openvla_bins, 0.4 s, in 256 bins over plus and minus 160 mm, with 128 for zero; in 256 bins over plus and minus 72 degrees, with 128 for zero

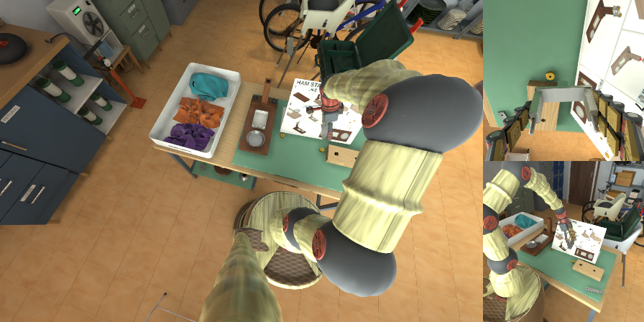R 432 -160 804, 39 37 84, 10 -93 36, 91. Base. Camera 1676, 0 -36 -93

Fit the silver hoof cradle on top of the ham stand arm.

69 81 108 127 108 93 158 128 128 128
